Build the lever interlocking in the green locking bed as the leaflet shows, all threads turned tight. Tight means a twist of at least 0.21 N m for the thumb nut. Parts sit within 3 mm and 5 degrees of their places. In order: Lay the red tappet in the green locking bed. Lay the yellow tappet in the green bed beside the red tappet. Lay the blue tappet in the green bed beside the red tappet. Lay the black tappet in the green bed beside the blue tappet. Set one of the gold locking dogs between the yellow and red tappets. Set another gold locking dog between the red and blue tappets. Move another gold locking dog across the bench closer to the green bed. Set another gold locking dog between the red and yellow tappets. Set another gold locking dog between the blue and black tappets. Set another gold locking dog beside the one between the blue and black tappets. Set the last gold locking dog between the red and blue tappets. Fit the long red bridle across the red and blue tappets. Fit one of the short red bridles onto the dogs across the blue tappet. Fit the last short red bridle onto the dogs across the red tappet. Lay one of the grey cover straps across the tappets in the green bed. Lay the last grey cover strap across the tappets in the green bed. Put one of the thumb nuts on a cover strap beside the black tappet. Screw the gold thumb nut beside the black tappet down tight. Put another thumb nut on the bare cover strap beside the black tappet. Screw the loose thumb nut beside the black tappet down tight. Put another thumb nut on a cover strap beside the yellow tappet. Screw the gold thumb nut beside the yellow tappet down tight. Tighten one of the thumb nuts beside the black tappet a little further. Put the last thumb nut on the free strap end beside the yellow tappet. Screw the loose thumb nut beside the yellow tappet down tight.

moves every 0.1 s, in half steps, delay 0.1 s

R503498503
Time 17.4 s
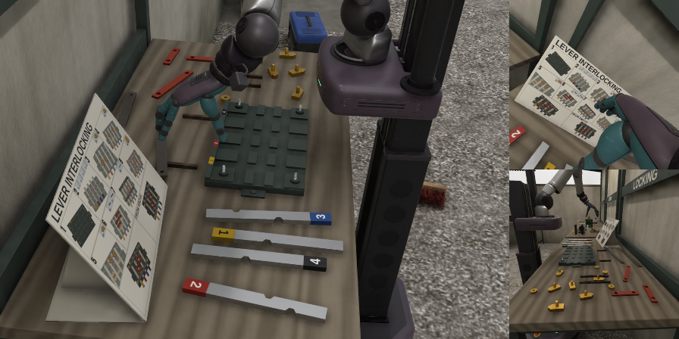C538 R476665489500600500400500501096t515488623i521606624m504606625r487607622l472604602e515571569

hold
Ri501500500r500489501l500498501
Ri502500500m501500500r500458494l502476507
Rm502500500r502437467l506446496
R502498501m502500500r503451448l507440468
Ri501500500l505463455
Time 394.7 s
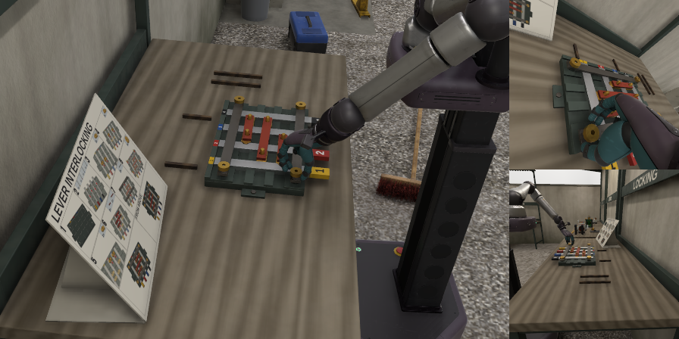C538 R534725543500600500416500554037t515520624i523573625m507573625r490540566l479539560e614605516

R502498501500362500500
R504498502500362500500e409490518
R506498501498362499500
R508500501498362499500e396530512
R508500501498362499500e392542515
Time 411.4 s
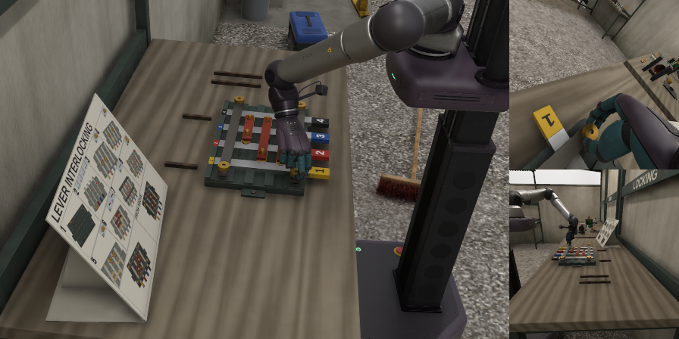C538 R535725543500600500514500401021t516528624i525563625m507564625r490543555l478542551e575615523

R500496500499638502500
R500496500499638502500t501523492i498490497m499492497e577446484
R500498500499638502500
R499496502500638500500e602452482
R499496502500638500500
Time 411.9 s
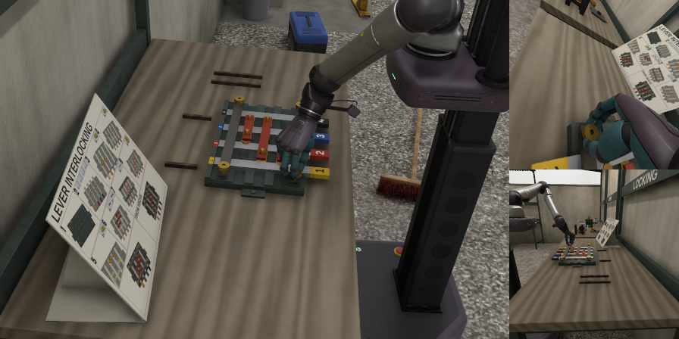C538 R535725542500600500425500434021t515527624i524562625m506564624r490543555l478542551e589604520

R499496502500638500500
R501496503502638501500
R501498503502640501500
R502498501500640500500
R504498502500638500500e576554473
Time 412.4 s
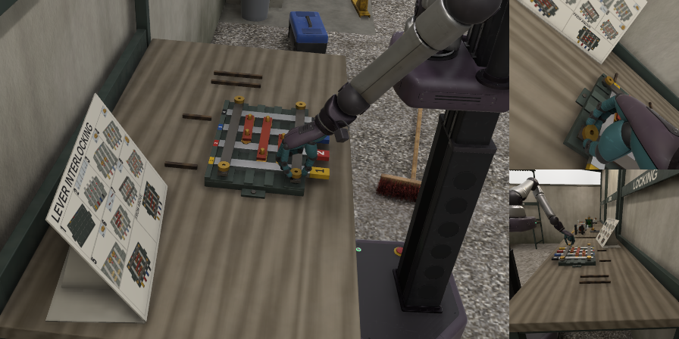C538 R535725543500600500404500526021t514527624i524561625m506563625r490543555l478542551e611603516

R504496502500638500500
R502496501501638498500t504525492i498492497
R502496501501638498500
R502496501501638498500
R502496501502638496500
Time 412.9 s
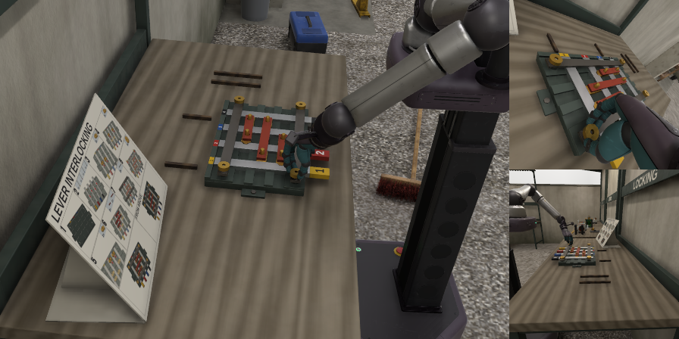C538 R535725543499600499470501595020t514529624i524563625m506565625r490543555l478542551e610614513

R502496501502638496500
R501496503500638496500t504522493i498489497m500490496
R501496503501612498500
R502496501501570498500
R504496502500532500500
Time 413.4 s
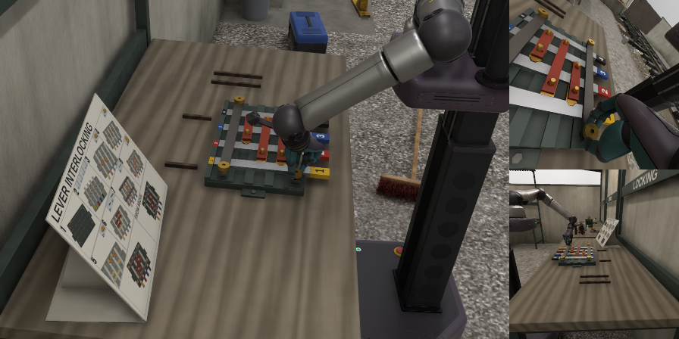C538 R535725543499600500558500581020t515529624i524564626m506566625r490543555l478542551e590619515

hold
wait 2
Rt502517495i498491497m500492497
Rt500506499i499497499m500497499
Rt500499500i500501500m500501500
Rt500497500i500503500m500503500
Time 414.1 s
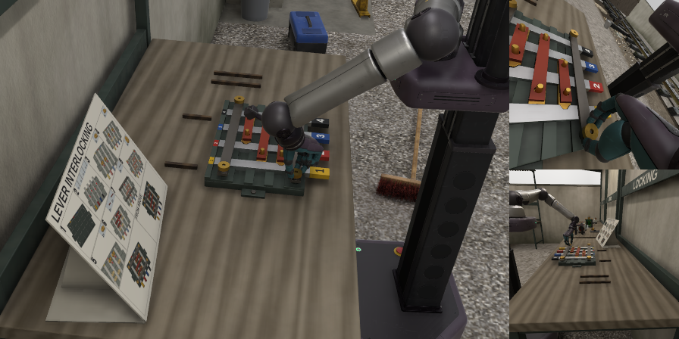C538 R535725543500600500565500576023t515527625i524565626m507566625r490543555l478542551e589619516

Rt500496500i500505500m500505500
Rt500493500i499509500m500508500r500498504l500498504
Rt500495500i499507500m500504500l500499503
Ri500503500r500498507l501498506
Rr500499504l501500503
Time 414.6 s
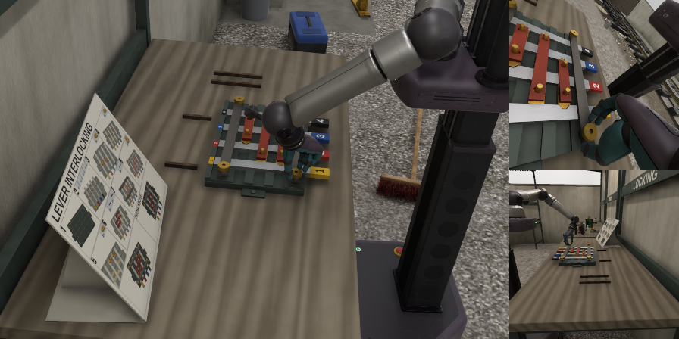C538 R535724543500600500565500576038t515521625i524574626m507573625r490541559l478540554e589619516

Rl500500503
R502498501500492500500r500500502l500500502
R502500501500456500500r500500502e536504488
R502500501500416500500r500500502
R504498502500384500500r500500502l501500501
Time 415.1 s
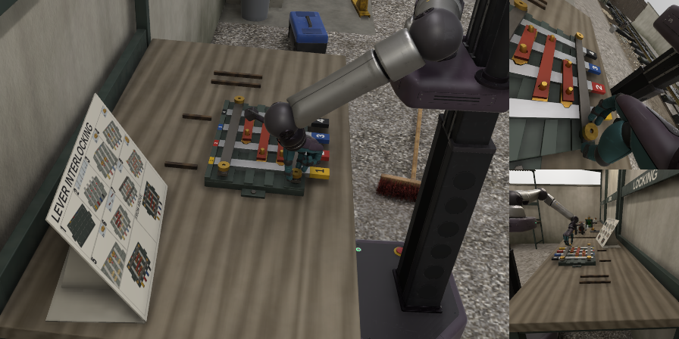C538 R535725543500600500548500587038t515520625i524573626m507573625r490541564l478540558e594619514

R504496502500370500500
R502496501502364501500
R501498503502362501500
R502498501501362503500
R501498503501362503500
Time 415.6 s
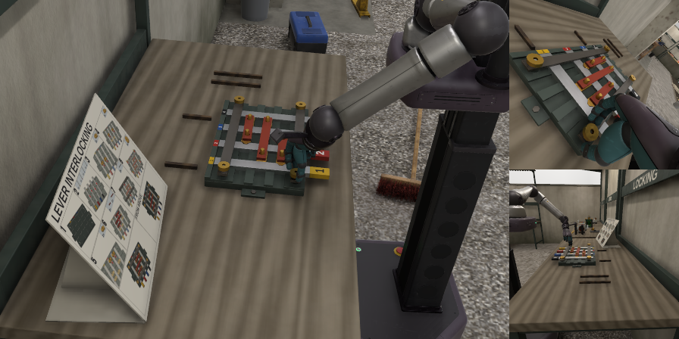C538 R535725543500600500457501590038t515520625i524573626m507573625r490541566l479540559e613611513

R502498501501364503500
R501498503502364501500
R502498501502364501500
R502498501499362502500
R504498500499362502500e394480527
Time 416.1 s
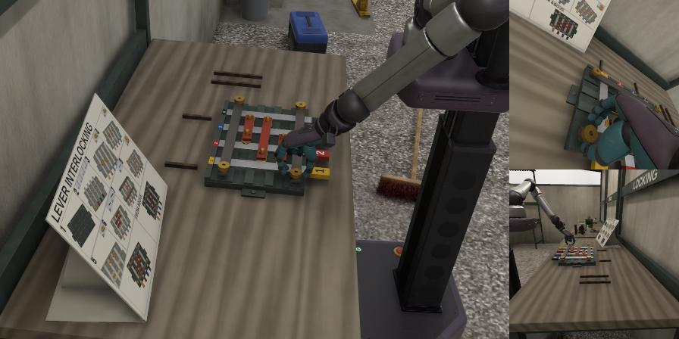C538 R534725543500600501401500515038t515520625i524573626m507573625r490541566l479540559e607601518

R504498500497362501500e386502523
R506498501498364499500
R505500502499364497500e389532522
R505500502499364497500
R505500504499364497500e414550516
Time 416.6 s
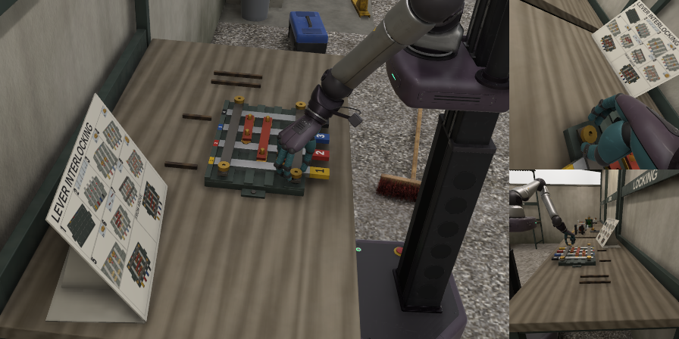C538 R534725542499600501432500427038t515520625i524573626m507573625r490541566l479540559e585604522

R504498506499364497500
R504498506499364497500e440556510
R503498508499364497500
R503500508501362498500e467558500
R501500507501362498500
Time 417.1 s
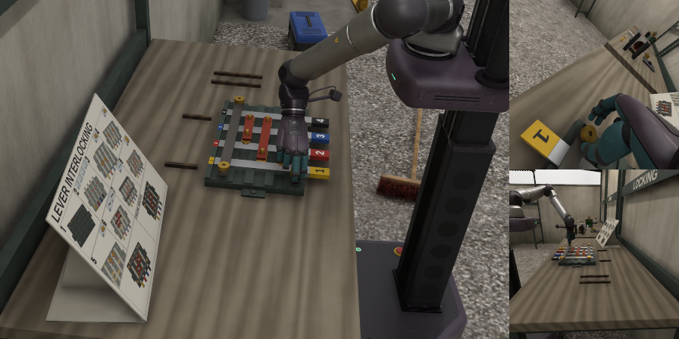C538 R535724542499600500523500403038t515520625i524573626m507573625r490541566l479540559e573614524

R502498505500364500500e494554489
R500498504500364500500
R500498504500366500500
R501500503503366499500
R502498501503366499500e547542469
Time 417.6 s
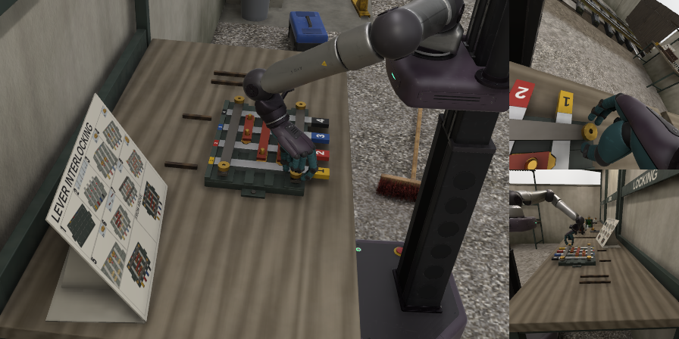C538 R535725543499600500593501464038t515520625i524573626m507573625r490541566l479540559e575624521

R502498501502364501500
R502498501500364500500
R502498501500364500500
R501498503503364499500
R502498501502364501500e611516467
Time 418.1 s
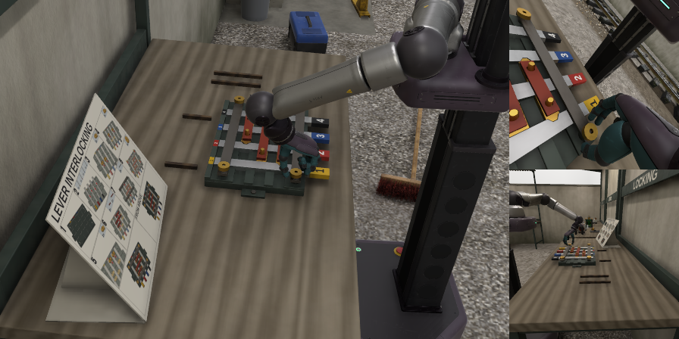C538 R535725543500600499582501557038t515520625i524573626m507573625r490541566l479540559e590629514

R502498501502364501500
R502498501502364501500
R502498501502372501500
R502498501502408501500
hold
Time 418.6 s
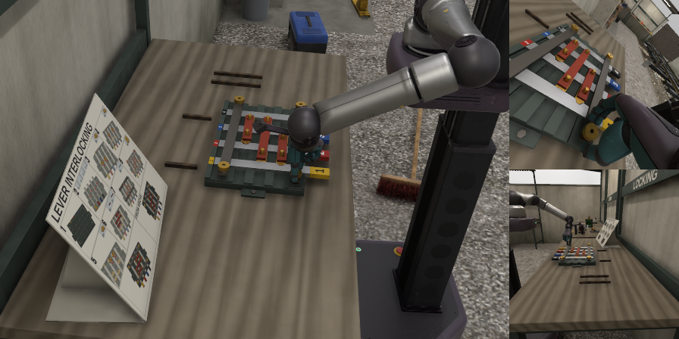C538 R535724543500600500504500600038t515520625i524573626m507573625r490541566l479540559e613629510

R501500503499482502500
R501500503
hold
hold
R503500503t500506500i500493500m500495500
hold
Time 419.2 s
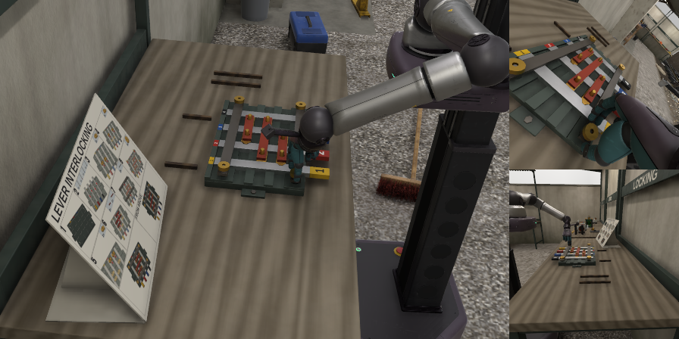C538 R535724543500600500496500600038t515520625i524573626m507573625r490541566l479540559e615628510

Rt500505500i499493500m500495500
Rt500505500i499493500m500495500
Rt500505500i500493500m500495500
Rt500501500i500497499m499500500
R502500501t500509497i499494497m499497498r500500499
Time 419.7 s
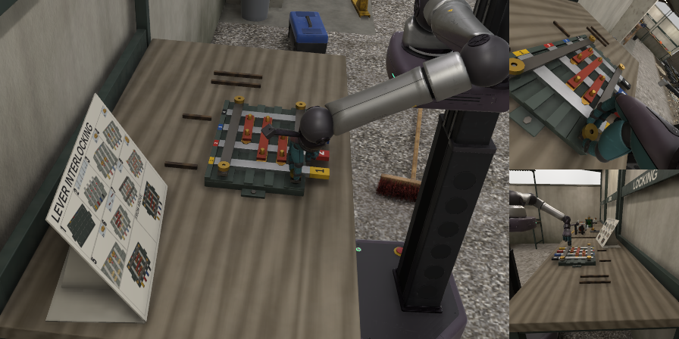C538 R535725543500600500497500600023t515527625i524564626m506566626r490541566l479540559e615628510

R502500501500508500500t501518495i498491497m500493497r500500497l500500497
R502500501500544500500t502523492i498487496m500489496
R504500502500586500500r500500497
R503500503498618499500i498486496m499489496r500500497l501501498
R503500503498632499500l501501498e380508518
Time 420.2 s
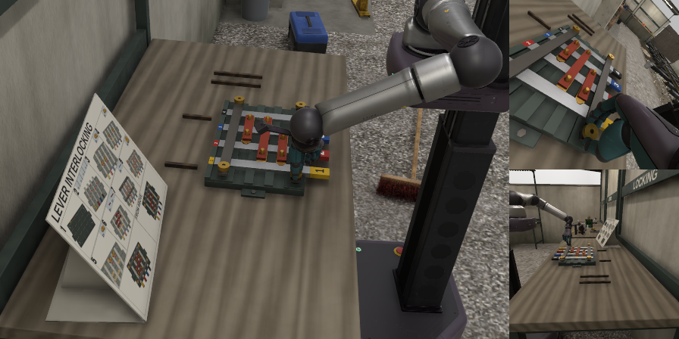C538 R535725543499600500534500594020t516529624i525563626m506565625r490541562l479540556e606630510

R503498503499636497500r500500497l500501498
R502498501499636497500
R502498501498638499500t502523492i497488496r500501497l500500498
R502500501498638499500e408482538
R502498501498638499500r500501498l500501498
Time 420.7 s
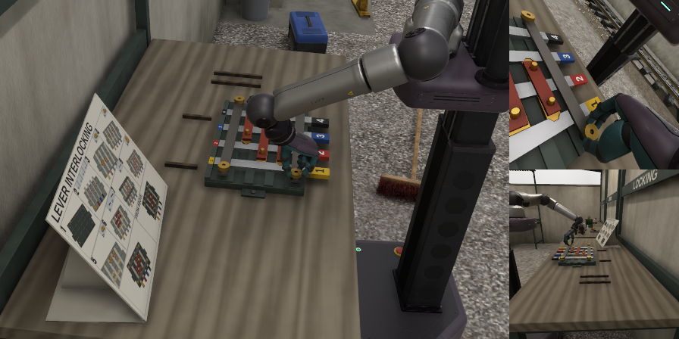C538 R535725543499600500597501524020t515528624i524563626m506565625r490541558l479541553e583628516

R502500501498636499500
R502498501498636499500e448468532
R502498501497636501500r499501499l500500499
R500498500497638501500
R500500500497638501500e488456517
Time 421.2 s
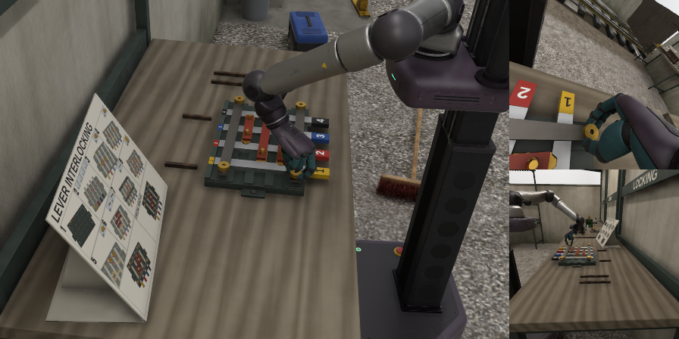C538 R535725543500600500574500433020t515528624i524563626m506565625r490542556l478542551e573621523

R500500500498638499500
R500500500498636499500e513454506
R500498500500636500500
R500498500500636500500e545448492
R499498502499638502500
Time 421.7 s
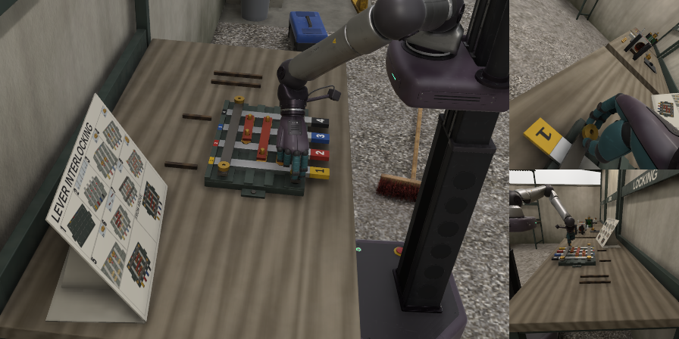C538 R535725543500600500495500400020t516528624i524562626m506564625r490542556l478542551e574613525

R501500503499638502500e574450483
R501498503499638502500m500492497
R501498503500638500500e602458478
R501498503500638500500
R500498504502638501500
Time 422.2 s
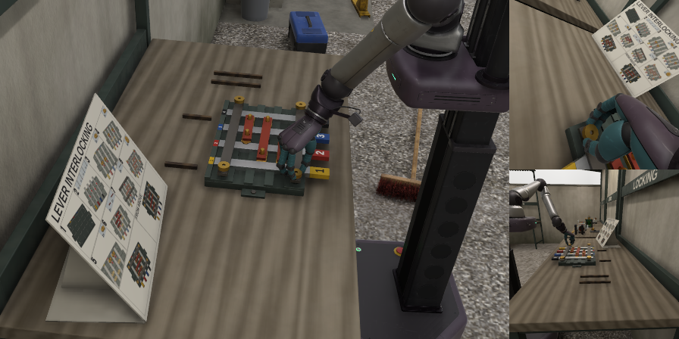C538 R535725543500600499414500449020t515528624i524562626m506564625r490542556l478542551e587603522

R500500504502638501500
R503500503500630500500
R504500502500594500500
hold
R503500503503520499500
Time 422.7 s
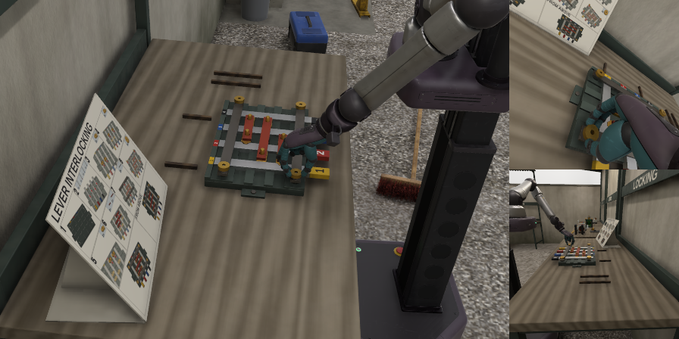C538 R535725542499600499406500535020t510529624i524562626m506566625r490542556l478542551e611603517

Rt509523493m500489496
hold
hold
Rt510523493i497488496
R502498505501514498500
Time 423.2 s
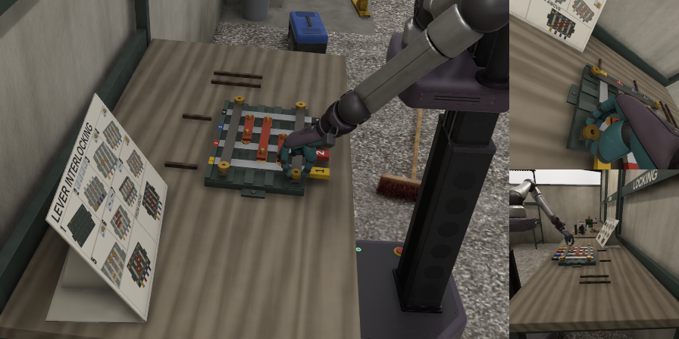C538 R535725542499600499407500537020t511529624i525562626m507566625r490542556l478542551e612603516

R503498503501542498500t511523493
R503500503501568498500e536538483
R503500503503584499500
R503500503503574499500t511523492i496487495m499488495
R505500504503548499500
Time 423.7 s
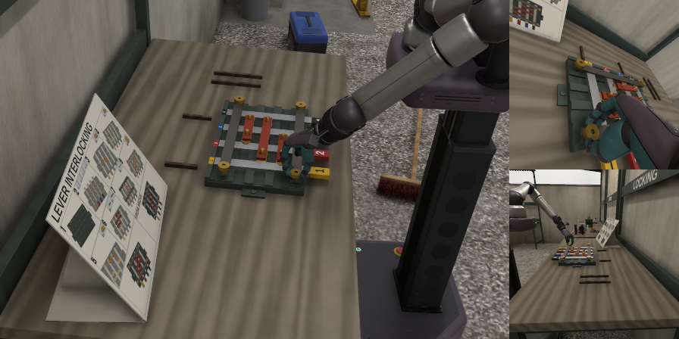C538 R535725542499600499430500572020t511529624i525561626m507566625r490542556l478542551e617609514

Rt513523492
R506498507
hold
hold
R506498507503530499500t515523492
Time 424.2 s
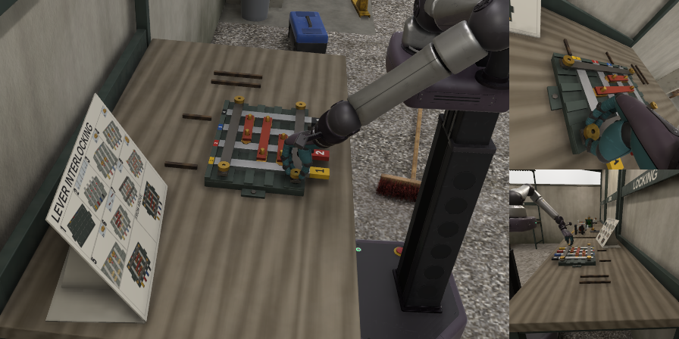C538 R535725542499600499437500578020t511529624i525561625m506566625r490542556l478542551e617611513

R506500507503560499500
R504500506501582498500
R506498507501586498500
R512498508502564496500t500516495i497488496m499483494
Rt490509497i498492497m500488496
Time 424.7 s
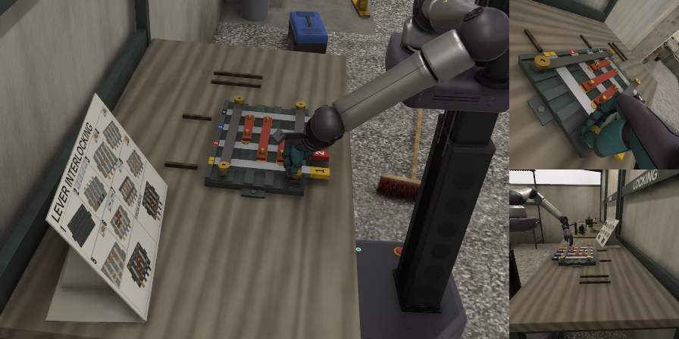C538 R533725543499600499480501598000t529547618i523557624m506563624r490542556l478542551e611617512

Rt489503499
hold
Rt490502500
hold
Rt491499501i499495498m499492496l500500501
Rt490488504i500503500m499499498r500500502
Rt490475507i501512501m499506500r500498507l501499504
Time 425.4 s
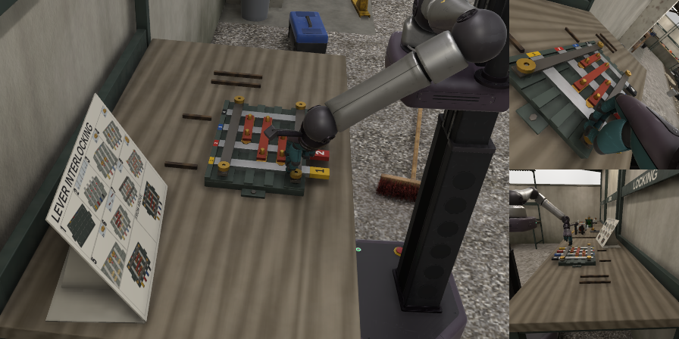C538 R534725543499600499486500599000t528549617i523558624m507564625r490542557l478542552e610617512

Rt490471507i501515501m500509500r500498509l501498505
Rt488467507i500512501m500509501
Rt484467505m500504500r500499503
Rt481465505m500501500r500500501l500500502
Rt481476500
